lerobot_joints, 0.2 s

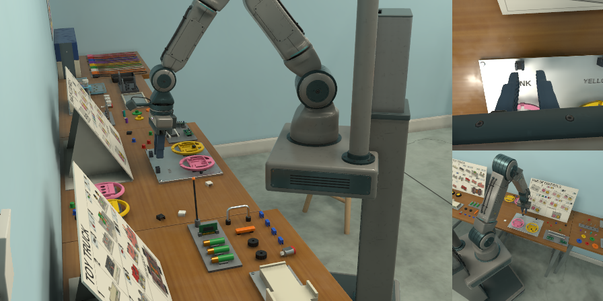R joints -12 29 11 117 -7 27 -6, 497 172 67, 10 7 -99, 54 -84 -1, 22. Torso joints 470. Base. Camera -94 1601 674, 24 -90 -37, -97 -25 -3
{"j1.pos": -11.7, "j2.pos": 28.9, "j3.pos": 10.7, "j4.pos": 117.3, "j5.pos": -7.3, "j6.pos": 27.4, "j7.pos": -5.7, "grip.pos": 20, "t1.pos": 470.3, "forward.pos": 0.0, "left.pos": 0.0, "turn_left.pos": 0.0}

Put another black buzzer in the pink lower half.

{"j1.pos": -17.7, "j2.pos": 31.9, "j3.pos": 10.0, "j4.pos": 111.7, "j5.pos": -7.9, "j6.pos": 27.8, "j7.pos": -1.3, "grip.pos": 20, "t1.pos": 470.3, "forward.pos": 0.0, "left.pos": 0.0, "turn_left.pos": 0.0}
